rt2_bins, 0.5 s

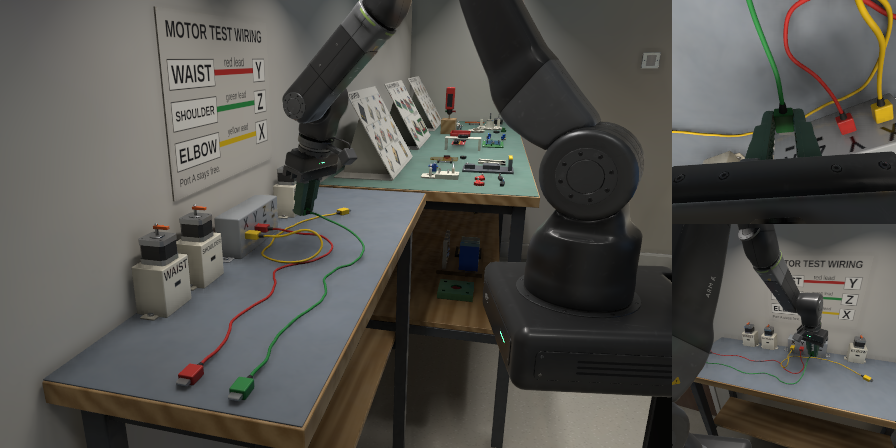R 506 -301 75, 21 -14 -97, 54 84 0, 19. Camera 332 744 362, 10 -95 -29, -99 -10 -1

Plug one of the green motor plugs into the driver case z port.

0 157 132 111 130 130 197 255
